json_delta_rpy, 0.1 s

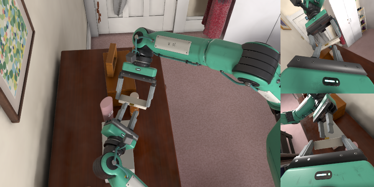R 638 -244 1391, 23 70 -68, 94 -34 -3, 99. L 650 -207 1381, -34 -94 -2, -71 27 -65, 38. Camera 645 340 2246, -3 -58 -81, -100 4 1

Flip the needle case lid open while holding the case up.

{"right": {"position": {"x": -0.1, "y": 0.6, "z": -0.2}, "rotation": {"roll": -0.3, "pitch": 0.0, "yaw": 0.0}, "grip": 0.81}, "left": {"position": {"x": 0.0, "y": -0.3, "z": 0.1}}}
